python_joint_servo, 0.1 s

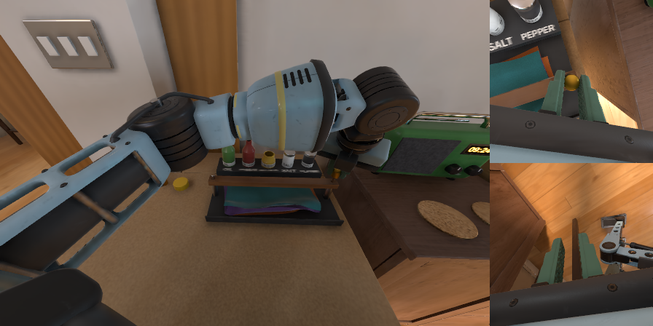R joints 141 111 -84 144 -78 104 -56, 269 -430 62, 1 0 -100, -100 -1 -1, 20. L joints 136 1 -83 73 75 -89 62, 621 -66 111, 38 -6 -92, -18 -98 -1, 19. Torso joints 227. Base. Head 22 38. Camera 249 32 378, 73 29 -62, 37 -93 0
right.servo_j([2.467, 1.935, -1.467, 2.512, -1.355, 1.821, -0.977])
right.gripper.move(0.020)
left.servo_j([2.369, 0.016, -1.456, 1.278, 1.315, -1.545, 1.077])
left.gripper.move(0.019)
torso.move(0.227)
base.move(0.000, 0.000, 0.000)
head.move(0.382, 0.663)

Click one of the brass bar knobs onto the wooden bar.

left.servo_j([2.365, 0.017, -1.458, 1.280, 1.312, -1.542, 1.078])
left.gripper.move(0.000)
